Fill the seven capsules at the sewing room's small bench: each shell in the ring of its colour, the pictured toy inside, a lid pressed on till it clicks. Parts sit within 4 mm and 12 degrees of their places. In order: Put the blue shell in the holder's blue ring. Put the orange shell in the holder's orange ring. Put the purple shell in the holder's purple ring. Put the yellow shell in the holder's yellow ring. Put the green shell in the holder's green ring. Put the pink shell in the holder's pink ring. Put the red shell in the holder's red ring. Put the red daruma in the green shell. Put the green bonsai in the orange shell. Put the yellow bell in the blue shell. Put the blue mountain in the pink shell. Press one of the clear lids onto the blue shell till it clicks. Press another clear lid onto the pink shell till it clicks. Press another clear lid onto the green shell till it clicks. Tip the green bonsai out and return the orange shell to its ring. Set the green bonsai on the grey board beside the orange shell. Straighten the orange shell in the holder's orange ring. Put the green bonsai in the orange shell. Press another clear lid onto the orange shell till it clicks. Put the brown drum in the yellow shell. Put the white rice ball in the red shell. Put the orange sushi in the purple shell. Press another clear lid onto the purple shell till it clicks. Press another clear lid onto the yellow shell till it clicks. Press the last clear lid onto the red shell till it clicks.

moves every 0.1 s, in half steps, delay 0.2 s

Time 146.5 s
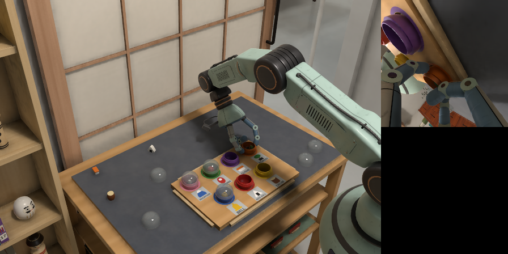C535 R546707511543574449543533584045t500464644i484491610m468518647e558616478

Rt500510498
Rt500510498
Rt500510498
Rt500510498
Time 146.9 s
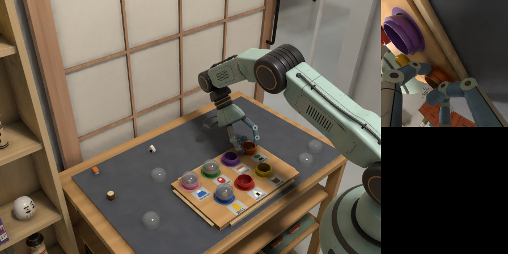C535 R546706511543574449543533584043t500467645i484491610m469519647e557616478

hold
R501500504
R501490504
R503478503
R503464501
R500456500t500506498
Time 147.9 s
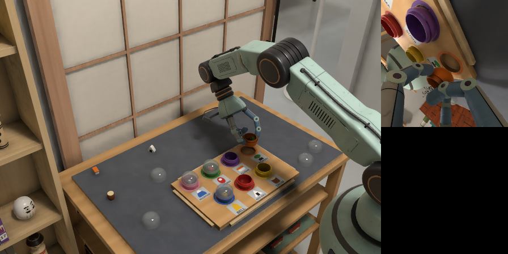C535 R546697511543574449543533584042t500471645i484491610m468523648e559611477

R475488513515474514500
R475490513516474516500
R477488514515474518500
R479490514513472519500
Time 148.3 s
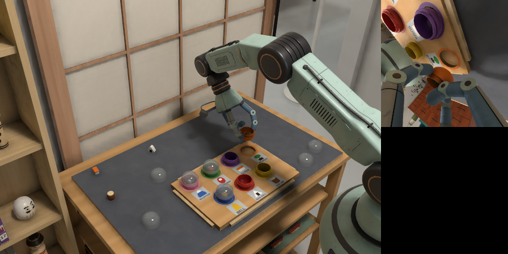C535 R543693514543581460529530591042t500470645i484491610m469522647e558605472

R479490512513472519500
R479490512510474518500
R481490513511474519500
R481490513509474520500
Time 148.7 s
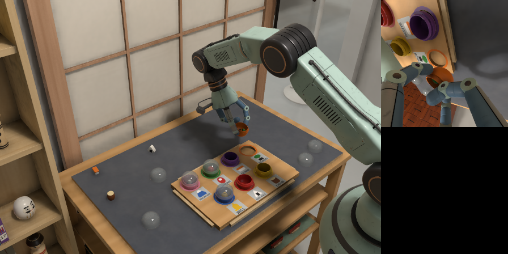C535 R537691517537590479503521598042t500470645i484491610m469522647e558596465

R481490511507474521500
R481492511507474521500
R483490512507472521500
R483490512505472521500
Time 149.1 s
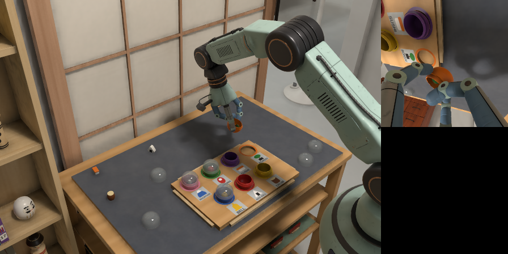C535 R533689520526596491481514597042t500470645i484491610m469522647e560590460

R481492513504474522500
R481492513504474522500
R482492515502474523500
R482490515500474523500
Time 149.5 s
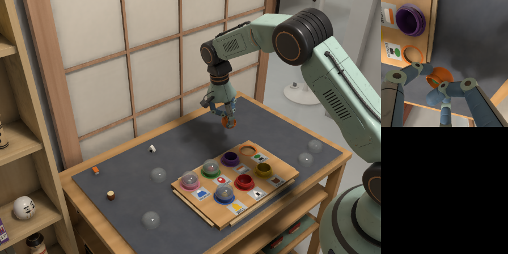C535 R529687523513599498462507592042t500470645i484491610m469522647e563586459

R482490515499472522500
R480492515499472522500
R480492515497474522500
R478490516495474523500
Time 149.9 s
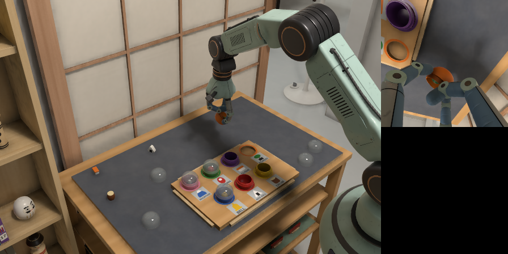C535 R524685526496600499443498582042t500470645i484491610m469522647e566584459

R478490516495474521500
R480492515495476521500
R491500512492484524500
R502508506489494529500
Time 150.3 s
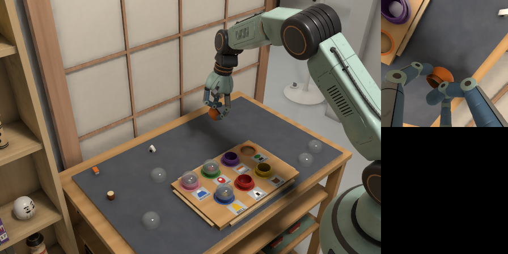C535 R519683530481598494429490570042t500470645i484491610m469522647e568585463

R508512504490500531500
R508510504490500531500
R507510502489500529500
R507510502487500530500
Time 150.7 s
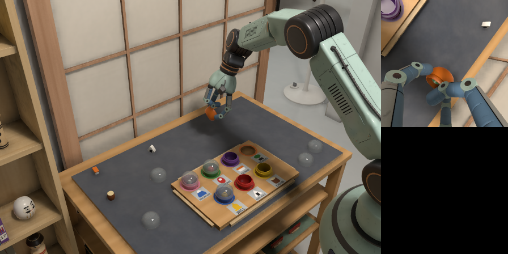C535 R518684531459590485428478566042t500470645i484491610m469522647e573588470

R507510502488500532500
R507510502490500531500
R507512502489500529500
R508512504489500529500
